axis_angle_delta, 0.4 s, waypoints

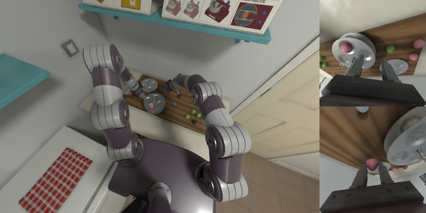R 569 148 123, 28 47 -84, -87 49 -1, 34. L 445 297 143, 24 -20 -95, 55 84 -4, 50. Base. Head 18 57. Camera 10 23 767, 51 16 -84, 30 -95 0

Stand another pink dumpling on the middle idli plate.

right position: -7.7 -1.9 2.9; rotation: -0.01 0.03 1.00 13.5; gripper: 3.3
left position: 3.8 8.8 -3.5; rotation: 0.15 0.28 0.95 18.3
base: 0.0 0.0 0.0
